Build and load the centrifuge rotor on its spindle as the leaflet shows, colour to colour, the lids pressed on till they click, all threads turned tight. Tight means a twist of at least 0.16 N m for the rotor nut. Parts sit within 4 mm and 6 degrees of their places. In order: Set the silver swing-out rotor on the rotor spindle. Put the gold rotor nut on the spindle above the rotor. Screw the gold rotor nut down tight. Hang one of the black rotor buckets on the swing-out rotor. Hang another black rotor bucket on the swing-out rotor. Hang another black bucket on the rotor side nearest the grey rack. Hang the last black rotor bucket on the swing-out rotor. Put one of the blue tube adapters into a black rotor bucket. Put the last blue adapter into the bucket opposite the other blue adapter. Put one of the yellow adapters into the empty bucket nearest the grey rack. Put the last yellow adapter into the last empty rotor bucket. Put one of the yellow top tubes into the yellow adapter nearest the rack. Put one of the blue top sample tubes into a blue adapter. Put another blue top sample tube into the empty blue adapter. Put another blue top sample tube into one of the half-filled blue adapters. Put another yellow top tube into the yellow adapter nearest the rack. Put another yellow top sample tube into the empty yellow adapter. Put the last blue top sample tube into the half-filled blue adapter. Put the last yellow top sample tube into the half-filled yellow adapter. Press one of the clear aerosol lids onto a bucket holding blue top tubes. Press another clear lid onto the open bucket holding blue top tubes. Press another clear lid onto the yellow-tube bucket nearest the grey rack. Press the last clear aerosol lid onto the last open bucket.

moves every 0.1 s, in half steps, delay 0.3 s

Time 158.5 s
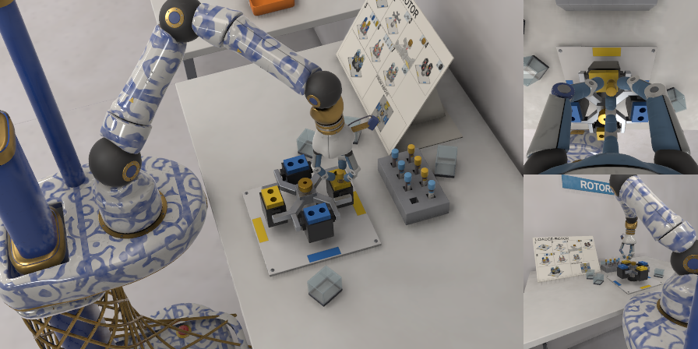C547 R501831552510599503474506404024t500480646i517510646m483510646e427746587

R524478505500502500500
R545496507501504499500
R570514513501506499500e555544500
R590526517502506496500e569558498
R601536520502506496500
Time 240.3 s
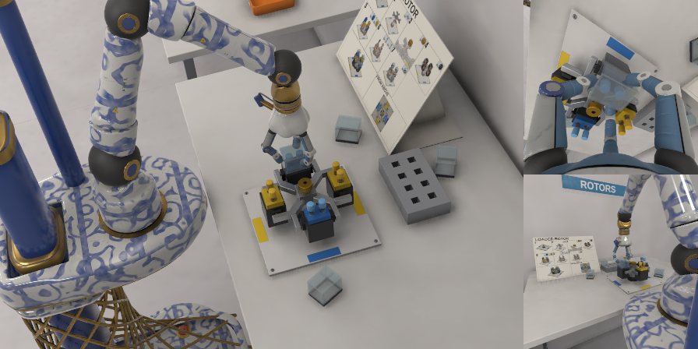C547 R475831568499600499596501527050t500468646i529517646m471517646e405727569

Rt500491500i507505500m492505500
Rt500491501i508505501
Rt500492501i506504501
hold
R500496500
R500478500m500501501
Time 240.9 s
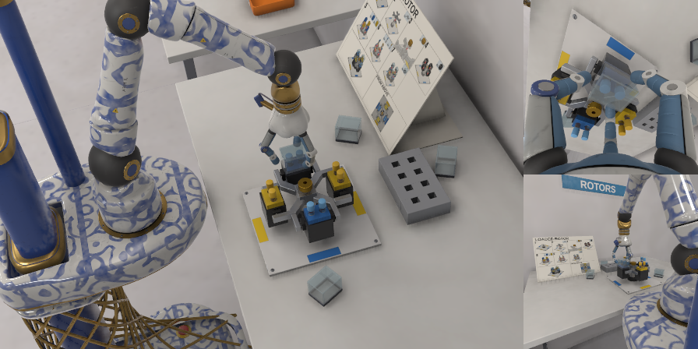C547 R475831568499600499596501527067t500459646i536521646m464520646e405727569

R500458500
R500452497
R502458490500498500500
R507470466500494500500
R512480439501488501500
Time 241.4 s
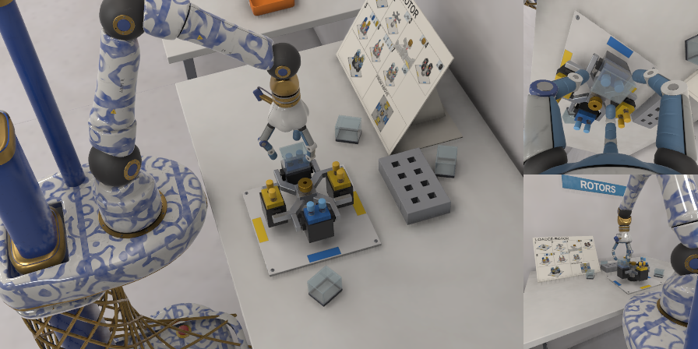C547 R475824568499600499596501527071t500457647i538522647m462522647e402726566

R517492413501482501500
R520498393500480500500
R522502383499478499500
R520504379497478500500
R522508380500478500500
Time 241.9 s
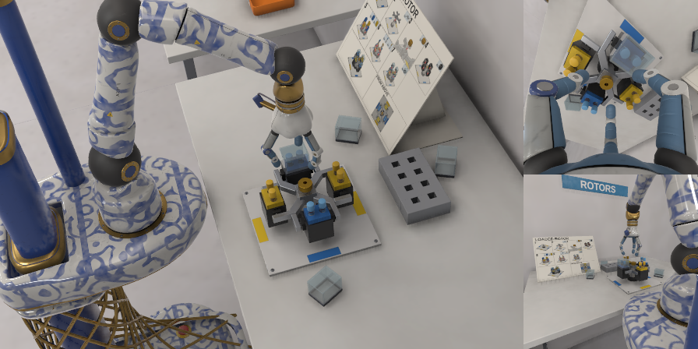C547 R478819553499600500593501537071t500457647i538522647m462522647e403725562

R520512382500476500500e558520483
R520522385499476499500e563526479
R520536390499478499500
R518558397499482499500
R515574411499484499500
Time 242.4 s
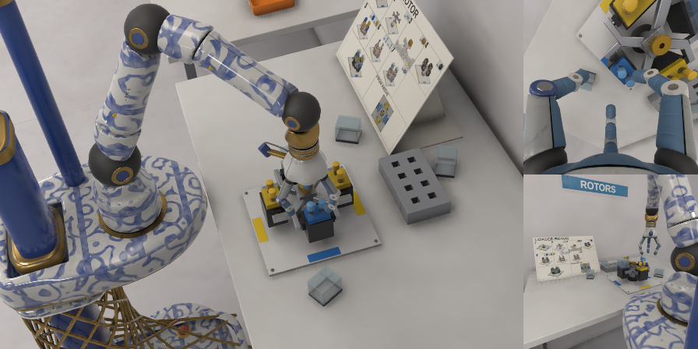C547 R484821521499600501583501555071t500457647i538522647m462522647e416729558

R510586438499488499500
R508590462497492497500
R505574482
R502550496
R500524500
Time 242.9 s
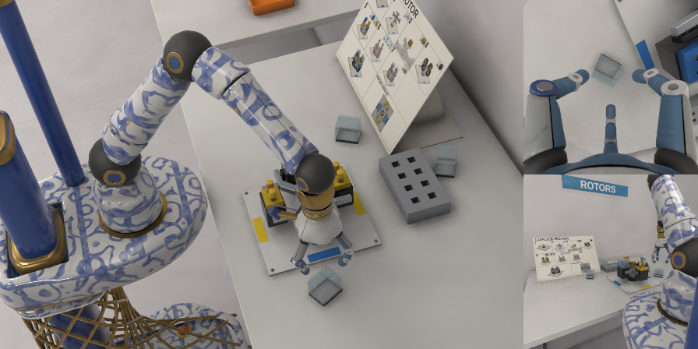C547 R488842498499600500574501568071t500457647i538522647m462522647e436741547

R499508501
hold
hold
hold
R501514501501498499500t500506500i495497500m505497500
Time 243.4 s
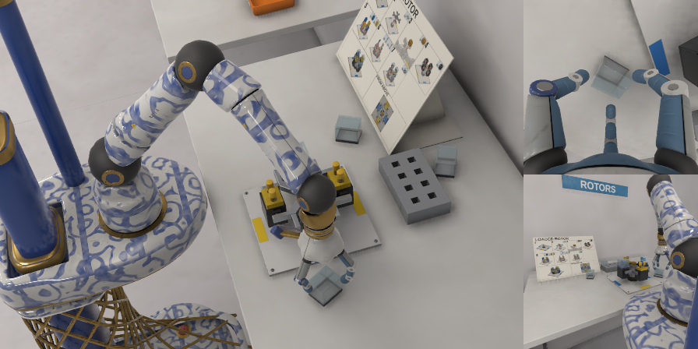C547 R488849497500600500574500568071t500457647i538522647m462522647e438743545

R501528501t500511500i490494500m510494500
R501530501501500499500t500512500i490494500m511494500
R500524500t500503499i497498499m504498499e513512499
R500514500t500510497i486492495m514492495
Rt500519492i475486488m525486488
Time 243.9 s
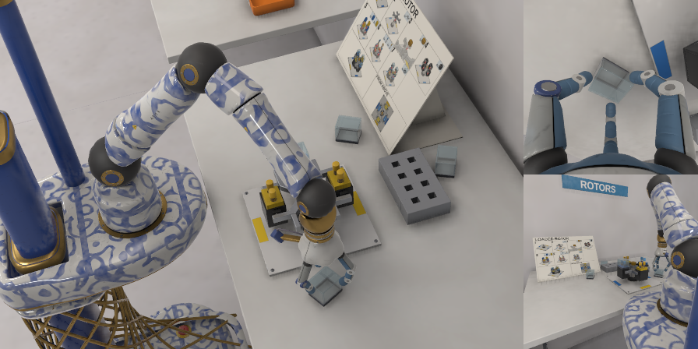C547 R488853497500600500573499568054t500466647i530517647m470518647e440745544

R500502500t500525490i468482483m531482483
Ri469484484
Rm530484484
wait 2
R500480500
R500456500
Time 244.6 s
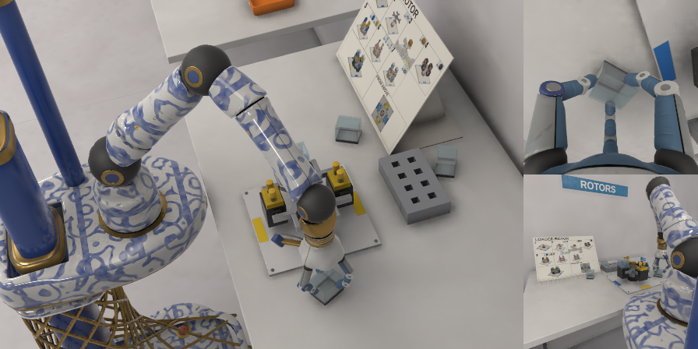C547 R488855497501600501573499568046t500470645i528515645m472515645e441746545

R500428500
R499408501
R498398510501504501500
R496398525501512501500e460468524
R497408552500522500500
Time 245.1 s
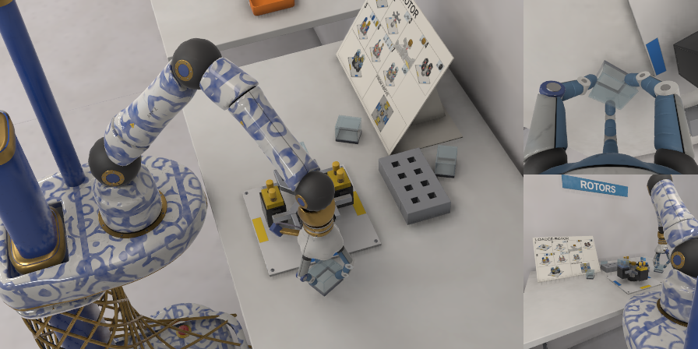C547 R488844497501600500573499568046t500470645i528515645m472515645e437742546

R495422576499532501500
R495438593500540503500m531485484
R494454599501542501500
R496472592501540501500
R495488579501534501500
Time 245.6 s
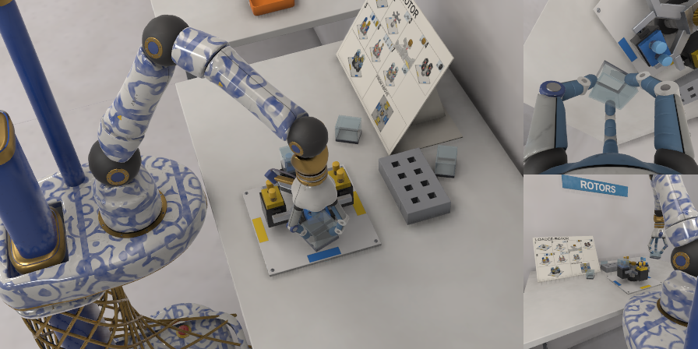C547 R487820510501600500585499553046t500470645i528515645m472515645e424733553

R499506554501522501500
R499516528501512501500
R498514510
hold
hold
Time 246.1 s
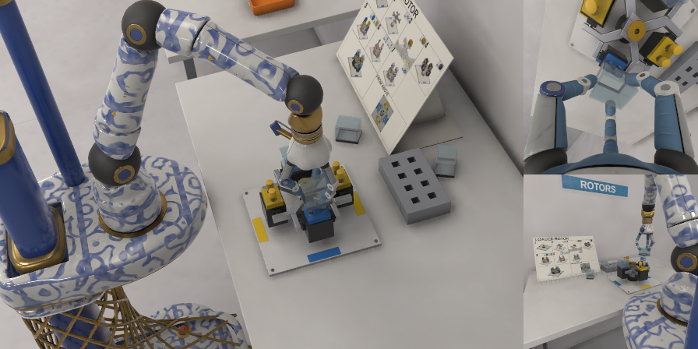C547 R486817530500600500597500526046t500470645i528515645m472516645e415729561

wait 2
R500502500
R500506500i469485484m531485484
R500510500
R500512500503498500500
R500512500
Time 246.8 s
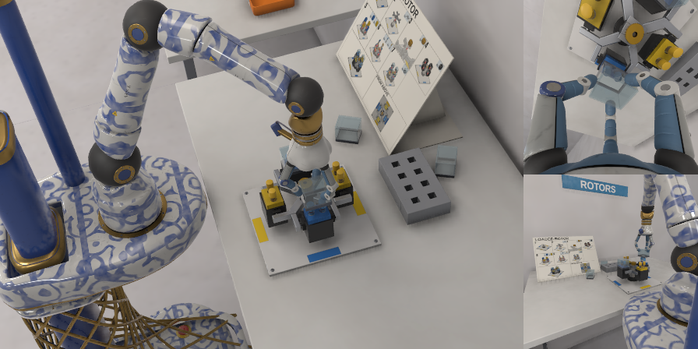C547 R486818530500600500597500526046t500470645i528515645m472516645e415729561

R500510500500500500500
R499510501
R500510500
R500512500
R500512500
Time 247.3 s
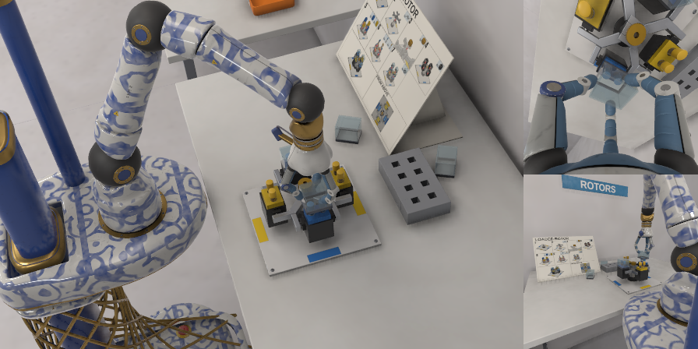C547 R486821530500600501597500526046t500470645i528515645m472516645e416729561

R500510500
R500510500e505506509
R500512500
R500512500i468486484m532486484
R499510499
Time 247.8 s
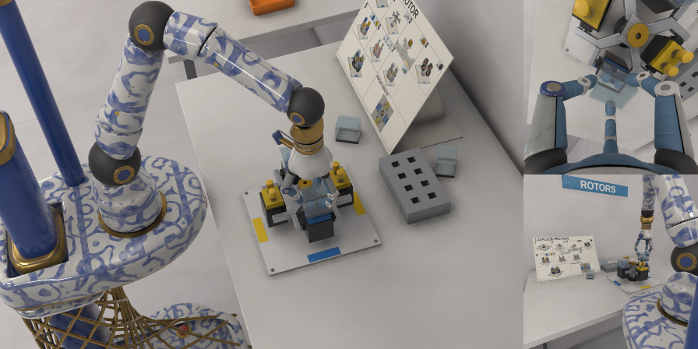C547 R486824530500600501597500526046t500470645i528515645m472516645e417730561

R500510500
R500510500
R500512500
R500512500
R501512501
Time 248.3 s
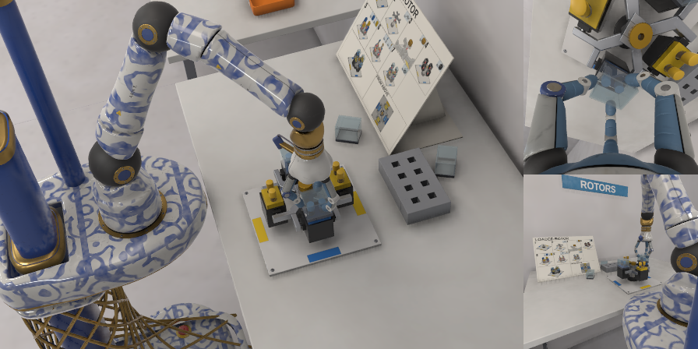C547 R486827530500600501597500526046t500471645i528516645m472516645e419731562

R499510501
R500510500
R500514500
R500516500
R500520500
